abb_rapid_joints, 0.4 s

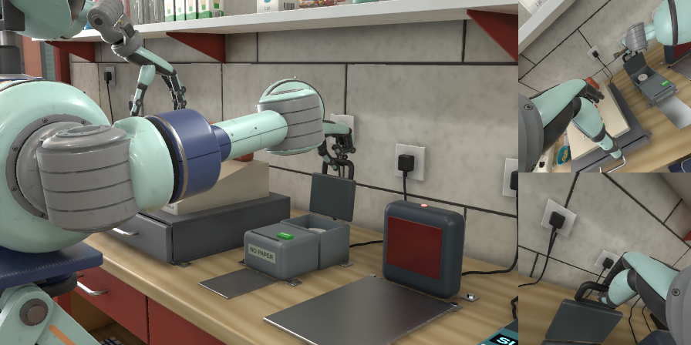R joints 97 -2 -97 54 -139 68 -95, 779 39 214, 40 0 -92, 88 -26 39, 0, tips 15 36 124, 16 55 124, 6 44 72, -10 40 64. L joints -5 129 36 128 105 -63 59, 428 242 346, 0 0 -100, -100 0 0, 96, tips 15 12 123, 21 -106 124, 4 -106 125, -13 -107 122. Torso joints 393. Camera -199 -801 448, 64 74 -20, 75 -66 0
T_ROB_R: MoveAbsJ [97.0,-1.6,-96.7,53.8,-139.3,67.7,-94.5], vmax, fine, tool0;
T_ROB_R: g_MoveTo 0.0;
T_ROB_R: Set_thumb [15.4,36.2,123.8];
T_ROB_R: Set_index [16.5,54.8,124.3];
T_ROB_R: Set_middle [6.3,43.5,72.2];
T_ROB_R: Set_ring [-10.2,40.1,64.3];
T_ROB_L: MoveAbsJ [-5.2,128.7,35.7,127.7,104.7,-63.0,59.3], vmax, fine, tool0;
T_ROB_L: g_MoveTo 96.0;
T_ROB_L: Set_thumb [15.0,12.0,123.1];
T_ROB_L: Set_index [21.1,-105.6,124.2];
T_ROB_L: Set_middle [4.0,-106.2,125.3];
T_ROB_L: Set_ring [-12.6,-106.9,121.5];
Set_torso [393.4];

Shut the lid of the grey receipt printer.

T_ROB_R: MoveAbsJ [100.1,4.6,-96.9,72.1,-133.4,78.2,-89.3], vmax, fine, tool0;
T_ROB_R: Set_thumb [16.1,47.7,120.3];
T_ROB_R: Set_index [17.6,45.6,121.4];
T_ROB_R: Set_middle [6.3,43.5,68.4];
T_ROB_R: Set_ring [-10.2,40.1,60.0];
T_ROB_L: MoveAbsJ [-5.1,128.7,35.8,127.8,104.8,-63.1,59.3], vmax, fine, tool0;
